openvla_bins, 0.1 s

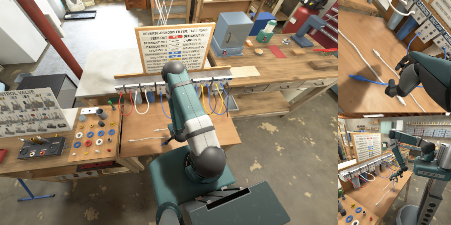R 15 153 961, -1 54 84, -30 -80 51, 19, tips 17 23 107, 17 71 108, 7 43 74. Base. Head -18 58. Camera 980, 0 -53 -85

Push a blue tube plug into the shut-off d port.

122 137 129 127 123 138 50 128 128 128 128 128 128 128 128 128 128 128 128 128 128
